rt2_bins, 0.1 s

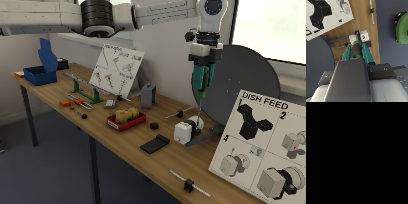R 798 -492 304, 0 0 -100, -97 25 0, 33. Base. Camera 169 -772 526, 74 55 -39, 61 -79 2

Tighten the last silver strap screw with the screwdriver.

0 128 128 127 129 128 174 255 128 128 128
